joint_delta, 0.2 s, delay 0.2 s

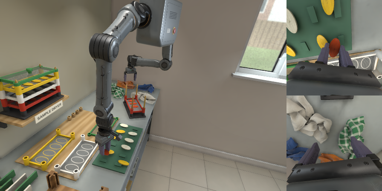R joints -13 2 -7 104 41 -90 1, 339 -258 982, 0 0 -100, 57 82 0, 94. L joints -37 68 -47 85 -3 -12 70, -5 516 861, 0 0 -100, 12 99 0, 31. Torso joints 714. Base. Camera -461 1052 1546, 39 -81 -43, -87 -48 11

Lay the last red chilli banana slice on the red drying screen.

R500501500500500500500500 L512482530641455342593499 B500500500
